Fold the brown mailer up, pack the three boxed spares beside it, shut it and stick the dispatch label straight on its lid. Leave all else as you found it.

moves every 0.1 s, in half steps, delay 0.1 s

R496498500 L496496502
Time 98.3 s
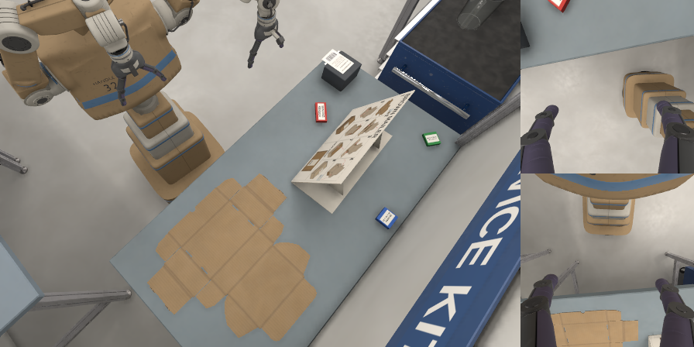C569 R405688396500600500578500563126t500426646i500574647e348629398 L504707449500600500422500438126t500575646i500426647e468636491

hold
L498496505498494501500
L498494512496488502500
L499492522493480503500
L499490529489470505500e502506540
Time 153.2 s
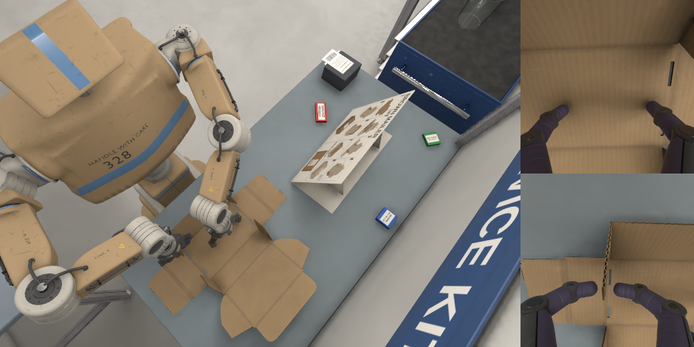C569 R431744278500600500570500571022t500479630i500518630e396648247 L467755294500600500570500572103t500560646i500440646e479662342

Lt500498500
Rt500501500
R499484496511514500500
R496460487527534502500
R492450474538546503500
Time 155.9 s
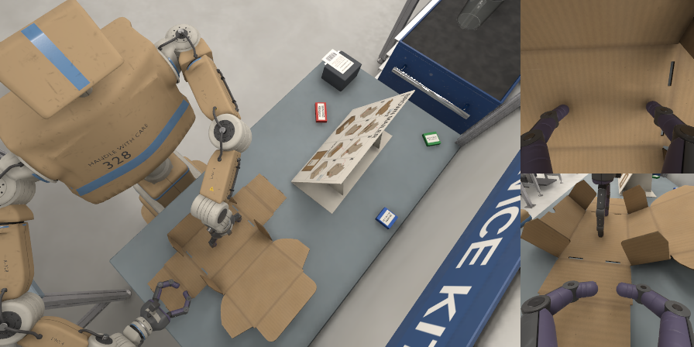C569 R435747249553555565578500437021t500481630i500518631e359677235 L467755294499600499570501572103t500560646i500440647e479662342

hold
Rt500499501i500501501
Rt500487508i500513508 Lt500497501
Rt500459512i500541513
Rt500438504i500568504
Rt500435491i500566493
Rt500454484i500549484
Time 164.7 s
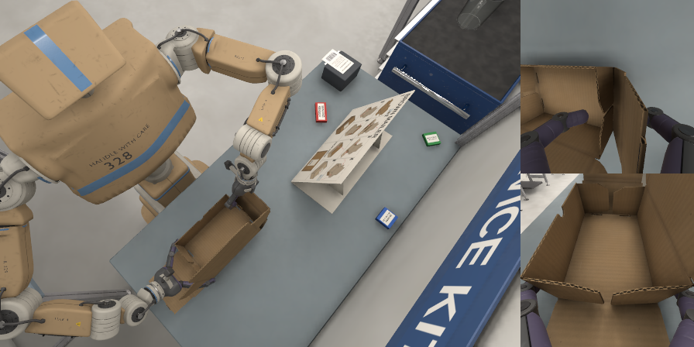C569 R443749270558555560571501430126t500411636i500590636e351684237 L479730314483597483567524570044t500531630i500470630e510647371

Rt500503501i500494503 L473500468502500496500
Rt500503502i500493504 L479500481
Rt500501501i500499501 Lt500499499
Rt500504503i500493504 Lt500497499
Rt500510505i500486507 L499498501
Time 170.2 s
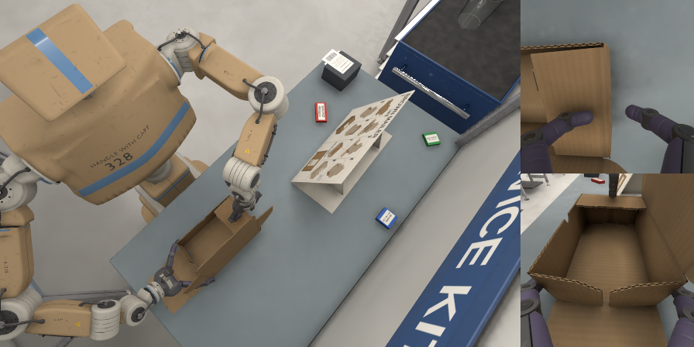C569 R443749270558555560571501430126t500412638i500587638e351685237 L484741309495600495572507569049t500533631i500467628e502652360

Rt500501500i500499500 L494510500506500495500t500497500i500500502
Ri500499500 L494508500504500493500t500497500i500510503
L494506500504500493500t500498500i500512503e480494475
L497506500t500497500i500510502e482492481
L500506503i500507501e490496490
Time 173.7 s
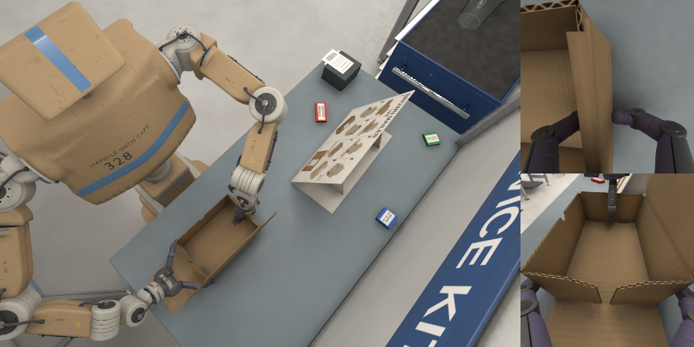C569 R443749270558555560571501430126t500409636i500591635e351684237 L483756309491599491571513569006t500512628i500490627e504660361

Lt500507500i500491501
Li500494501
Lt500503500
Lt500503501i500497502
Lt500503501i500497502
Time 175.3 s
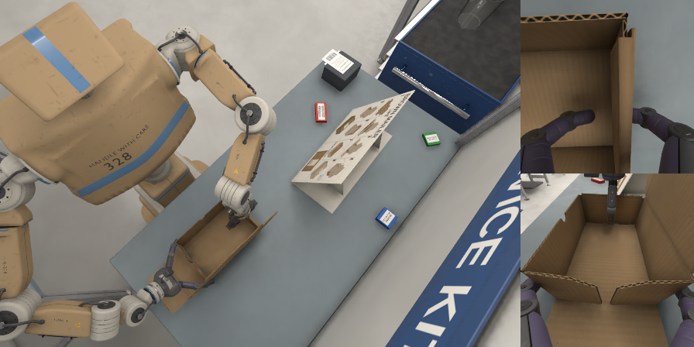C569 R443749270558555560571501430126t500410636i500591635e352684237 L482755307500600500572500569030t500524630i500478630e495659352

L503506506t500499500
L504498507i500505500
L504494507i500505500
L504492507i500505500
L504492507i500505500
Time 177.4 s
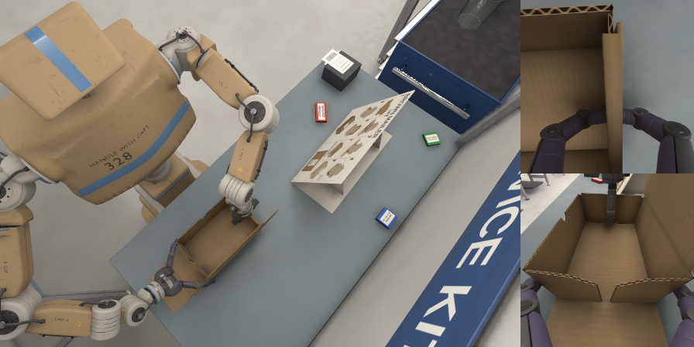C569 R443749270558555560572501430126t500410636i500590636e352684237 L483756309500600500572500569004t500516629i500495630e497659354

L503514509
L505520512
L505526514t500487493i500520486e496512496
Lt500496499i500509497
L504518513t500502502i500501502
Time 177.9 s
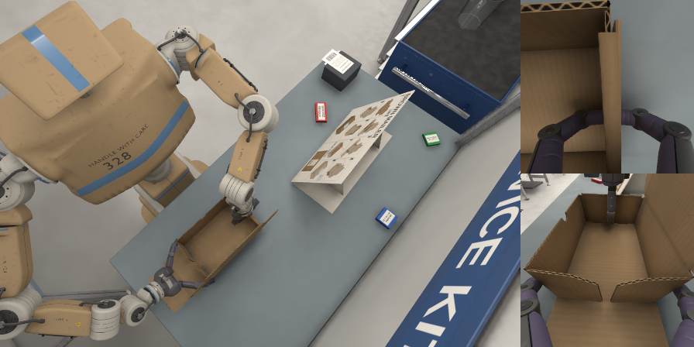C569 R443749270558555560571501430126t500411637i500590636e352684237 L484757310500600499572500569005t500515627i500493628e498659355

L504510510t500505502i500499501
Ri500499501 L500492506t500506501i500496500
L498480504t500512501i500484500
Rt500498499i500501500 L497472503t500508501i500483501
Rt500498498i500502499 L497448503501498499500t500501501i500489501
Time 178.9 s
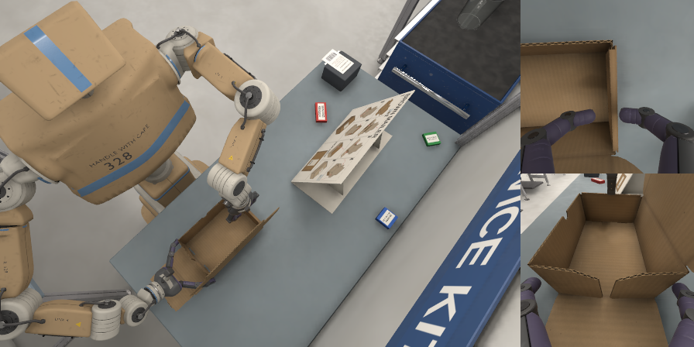C569 R443749270558555560571501430126t500409635i500590636e352684237 L482736309505600504572494569027t500522630i500479630e494643352

L471516475506500497500e450514459
L485528490
L496532501
L500528503
L500524503
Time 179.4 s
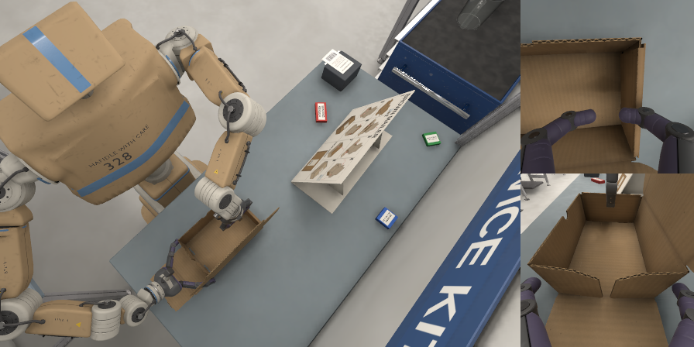C569 R443749270558555560571501430126t500409635i500590636e352684237 L478742305506600507572491569026t500522629i500479630e488646347

L498526504
L498524504
Lt500500504
hold
Lt500500505
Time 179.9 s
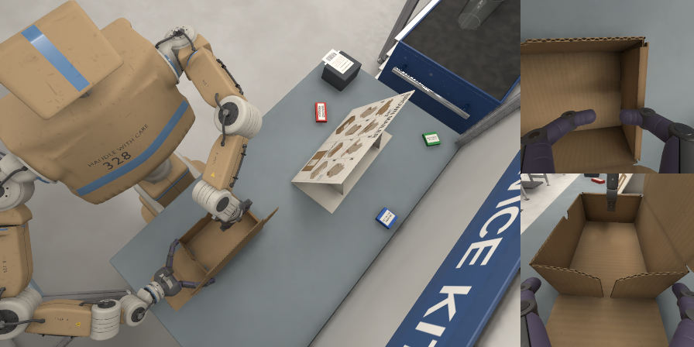C569 R443749270558555560571501430126t500409635i500590636e352684237 L478743305509599508571488569026t500522627i500479630e485648345

Rt500494495i500507496 Lt500500505
R499496501t500489491i500512492 Lt500500506
R496494498 L500516506
R489492491 L503494509t500500506
R482486484 L508470517t500500503
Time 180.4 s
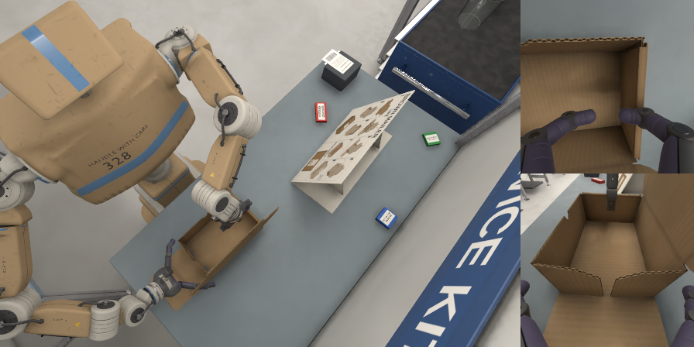C569 R442748269558555560571501430126t500399627i500600630e351684237 L478742305508599508571488569025t500521632i500479630e486647346

R466478472 L527464535488498511500t500499499i500501500
R452472460 L539476548484498515500t500495497i500504500
R445468453 L530518538t500494496i500506498
R448470453 L509552516497500506500t500496499i500504500
R464482468 L500556503t500497500i500504501
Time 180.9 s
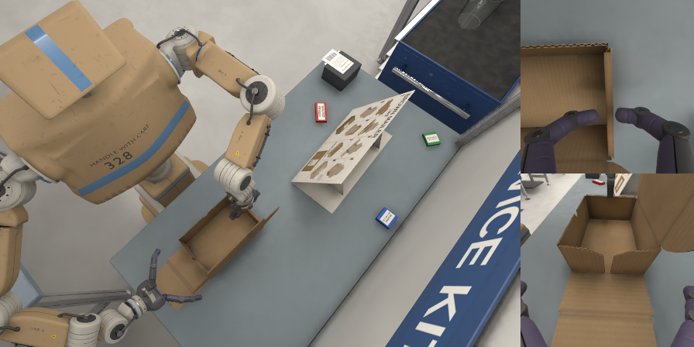C569 R432742260559555560571500430126t500399626i500600630e343678235 L485741312501600500571499570017t500517630i500483630e500645357

R486492488 L500542500i500503501
L503520503t500503500i500504500
L500504506i500505500
R500498506 Lt500503500i500505500
Li500505500
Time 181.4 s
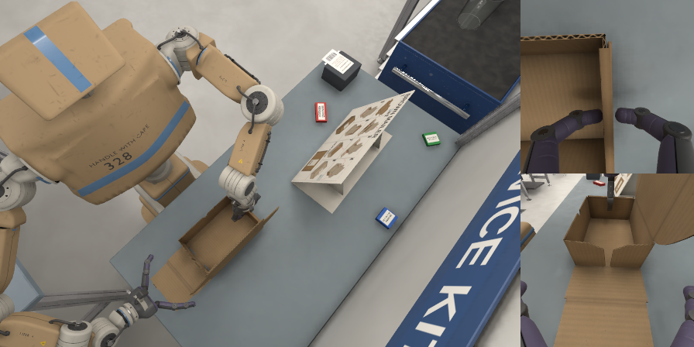C569 R429741256558555560571501430126t500399626i500600630e340676235 L485749312500600500571500570013t500518630i500488630e500652357

Lt500498500i500501500
Lt500492497i500508495
Lt500485492i500518487
Rt500502502i500500501 Lt500481488i500525480
Rt500509508i500493506 Lt500484490i500523482
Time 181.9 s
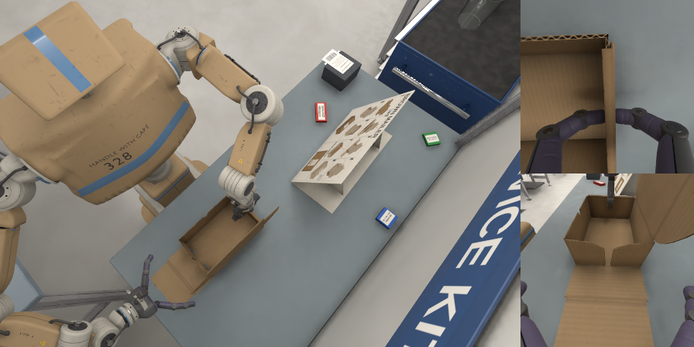C569 R429741256558555560571501430126t500399627i500601630e340676235 L485749312500600500571500570005t500514629i500492629e500652357

Rt500518515i500482513 Lt500483490i500524482
Rt500523516i500475515 Lt500484490
Rt500519512i500479512 L500498503i500525481
Lt500484489
hold
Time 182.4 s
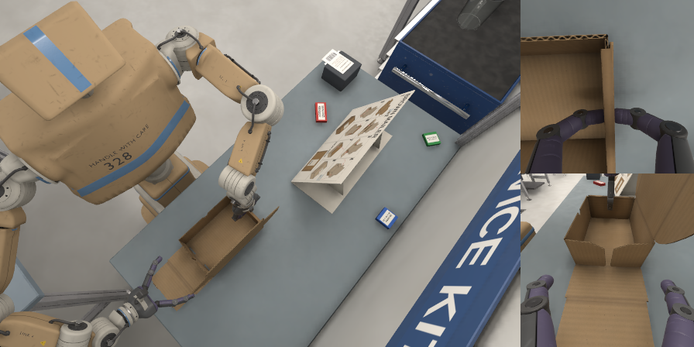C569 R429741256558555560571501430126t500424645i500576646e340676235 L485749312500600500571500570004t500513629i500492630e500652357

Li500525480
Rt500502500i500497500
R494492497492494497500t500512500i500488500
R488486492479488495500
R483482491472484496500t500511500i500489500
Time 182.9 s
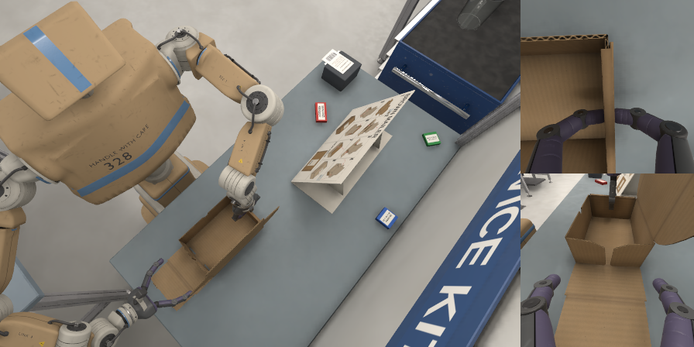C569 R428741255558556559573497432118t500432646i500567647e340676235 L485749312500600500571500570004t500513629i500492630e500652357

R481482491470482495500t500507500i500490500
R479486492472482496500t500506500i500489500
R479488495472482496500t500505500i500489500
R479490495472480496500t500506500i500489500
R479492495473478498500t500507500i500489497
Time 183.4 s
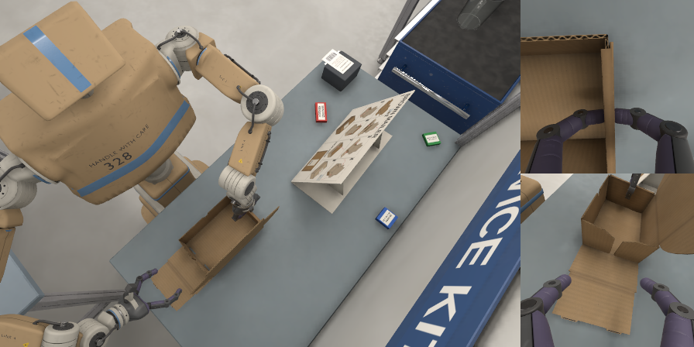C569 R422738252551570551583475451088t500445646i500550647e336668234 L485749312500600500571500570004t500513629i500492630e500652357

R479496495473478498500t500508500i500489493
R479498498473478498500t500508500i500488487
R477502499475478499500t500508497i500489486
R477506499476476501500t500508494i500497493
R479508501475476499500t500508491i500497495e509488495
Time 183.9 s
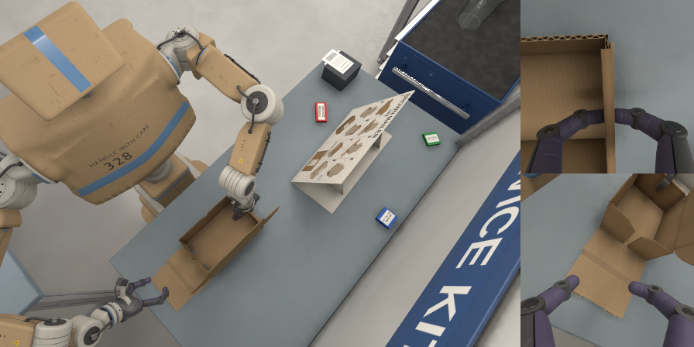C569 R417738250543579543590465473060t500456645i500532633e335665234 L485749312500600500571500570004t500513629i500492630e500652357

R481512504474476502500t500510488e509490497
R483514505476476501500t500509493i500498499e509492497
R484516507476474501500t500498501i500500499e511498498
R486520508477474502500t500499500i500499500e514500498
R488524511479474504500t500501496
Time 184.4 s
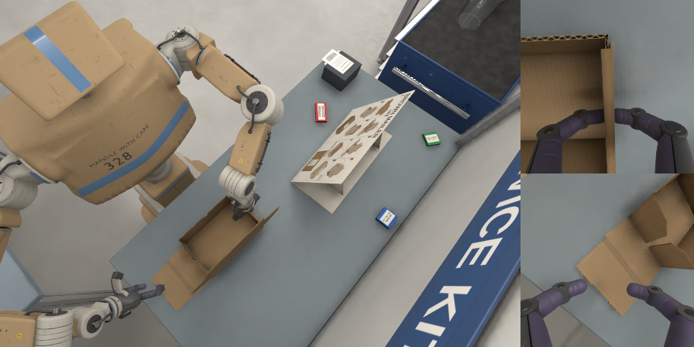C569 R411744251533589532593463506050t500464636i500531631e337663233 L485749312500600500571500570004t500513629i500492630e500652357

R491526511480478502500t500505494 L501494501504500504500
R493526510483482502500t500503499i500495499 L506486497510500510500
R494524508489488502500t500498501i500500499 L507484496515500513500
R498524507t500499500i500498499 L507484496516500515500
R500526506t500501498i500502501 L507484496516500515500
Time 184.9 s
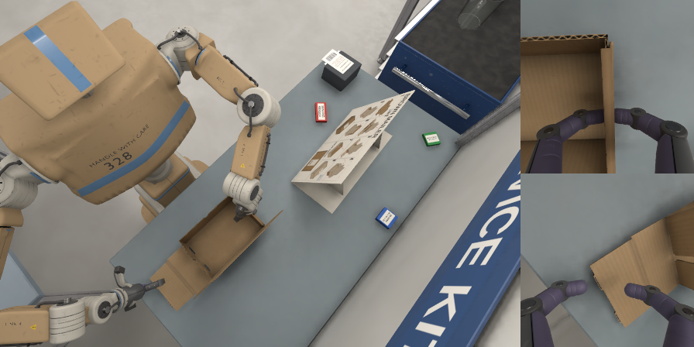C569 R409752252527593526591467524045t500467632i500529630e340666233 L486747311491599510571500570004t500513629i500492630e496652353

R501524507i500502501 L506484495514500515500
R511520515 L504488496510500510500
R522510523i500501500
R524504529
R523498528
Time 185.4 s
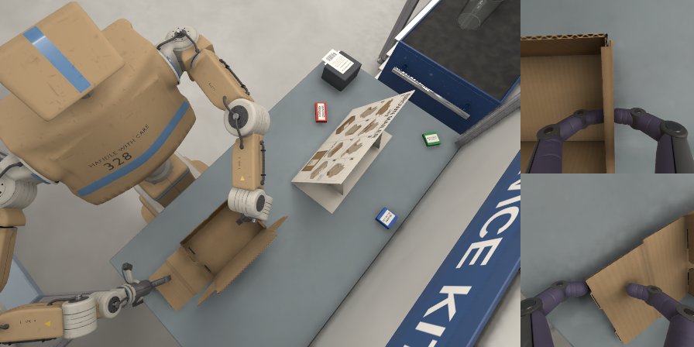C569 R413756255527593526591467523045t500469631i500530631e344668233 L487745310484597517572500570004t500513629i500492630e490653348

R516488520
R508476512
R505468506499492499500 L495502510497498494500
R508466506496482496500 L491510514488500487500
R519452512493474493500 L490514515484500482500
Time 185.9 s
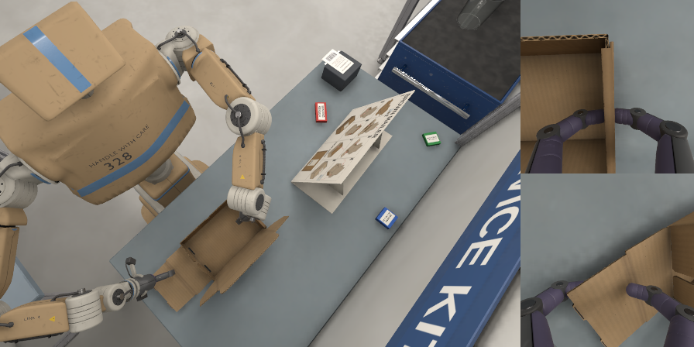C569 R416751258527593526589466529045t500469631i500530631e347667232 L486746311488598513571499570004t500513629i500492630e494652351

R529432522492470491500 L491512514481500482500
R539426530489470494500t500501499 L491510511484500485500e521494519
R546432534486470497500e569458498 L493508510488500490500e512496510
R554442540484468501500 L496504504493500493500
R557454543483466502500 L498500504
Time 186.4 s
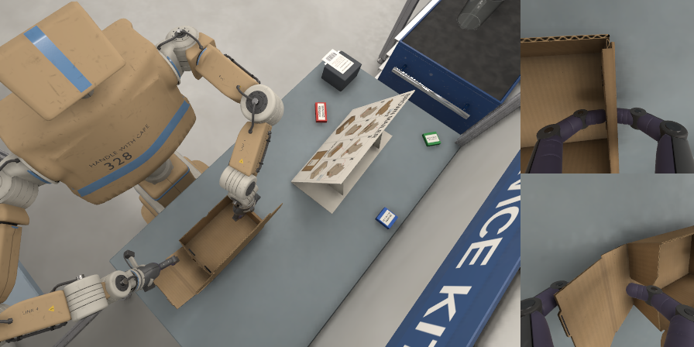C569 R427735265524594523575467556045t500468630i500530631e361658232 L485749312500600500571500571004t500513630i500492630e500652357

R561466547484474504500 L498498504
R562474546488488508500e605460533
R561486542491498508500t500502500e596464539
R555494539491500508500e585476538
R541498533
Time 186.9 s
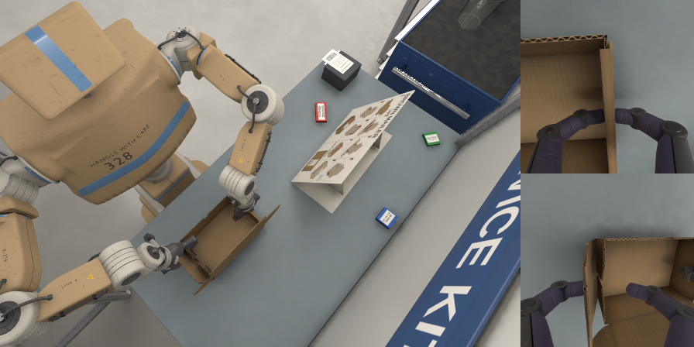C569 R442730276516598516570478568045t500469630i500530631e386649240 L485749312500600500571500571004t500513630i500492630e500652357

R526500525
R512500516
R504500507
hold
hold
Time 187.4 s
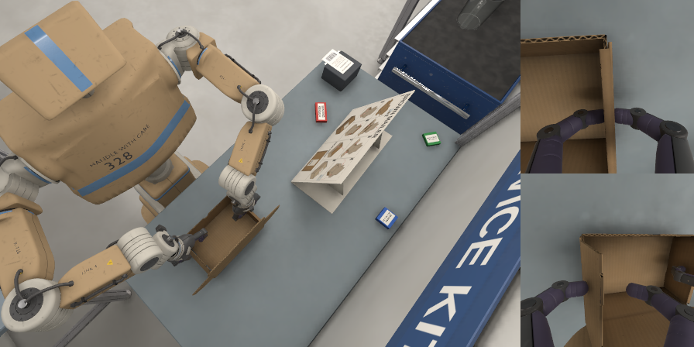C569 R446730279515598515570479568044t500469630i500530631e391649243 L485749312500600500571500570004t500513630i500492630e500652357

R473498471t500499499i500502500
R446500439t500495508i500513515
R430512425t500483517i500512515
R426520427t500481517
R432496430t500488509i500506504
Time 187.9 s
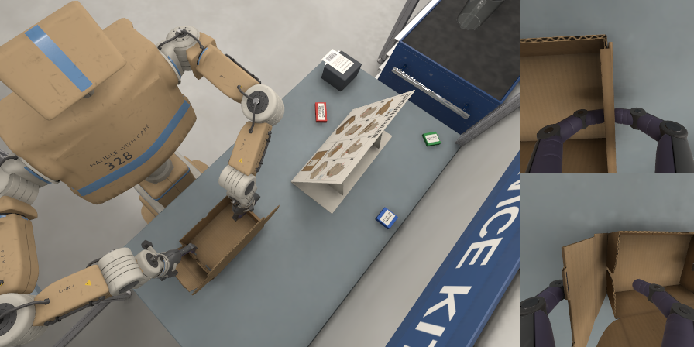C569 R433733265516598515570478568071t500455645i500543645e375651235 L485749312500600500571500570004t500513629i500492630e500652357

R437462433501500499500e420472482
R437452430t500500499i500503501
R433460428501500499500t500502498e421468494
R430482428501500499500e425484499
R430502428501500499500e428504499
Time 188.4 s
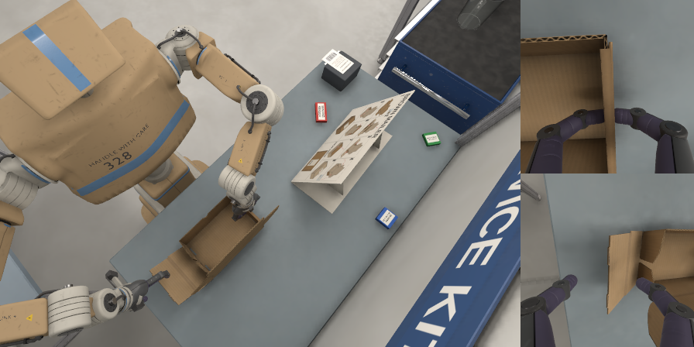C569 R418725247517597516569476568078t500452646i500547646e356646232 L485749312500600500571500570004t500513629i500492630e500652356

R447540446501500499500e456524500
R464568465501500499500e480534499
R482550484
R493518498
hold
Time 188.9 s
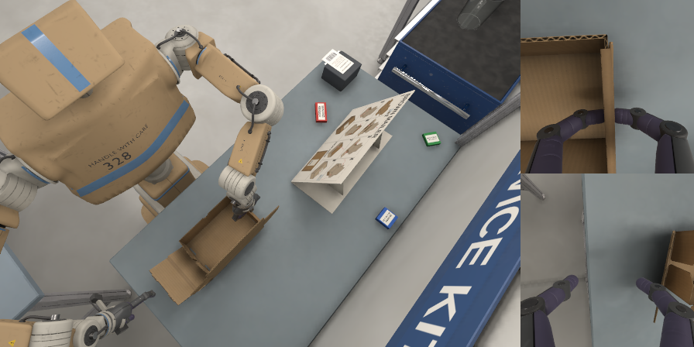C569 R407736236519596518569474567077t500453646i500547646e344651231 L485749312500600500571500570004t500513629i500492630e500651357

hold
hold
hold
R513516505499500501500
R525532509497498503500
R535528525
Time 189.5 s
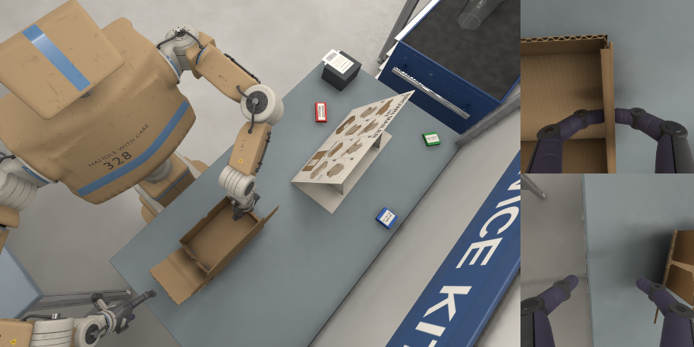C569 R409739236518597518569475568077t500453646i500547646e347652231 L485749312500600500571500570004t500513629i500492630e500652357

R540510540
R541488544
R539470545
R546460550
R553458557e555476506
